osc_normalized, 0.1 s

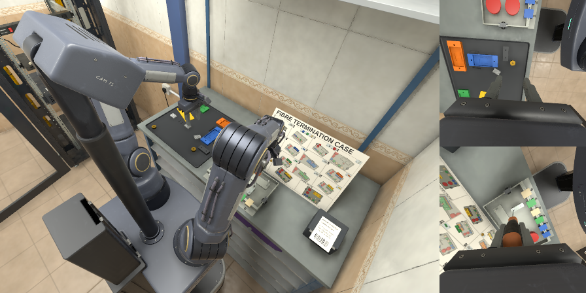R 418 -140 185, 0 -1 -100, -91 40 0, 29. L 382 221 233, -1 0 -100, -100 0 1, 46. Base. Camera -74 -364 902, 48 44 -76, 69 -72 2

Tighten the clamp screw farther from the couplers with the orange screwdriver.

[0.000, 0.000, 0.000, 0.000, 0.000, 0.000, 1.00, 0.000, 0.000, 0.000, 0.000, 0.000, 0.000, 0.16, 0.000, 0.000, 0.000]
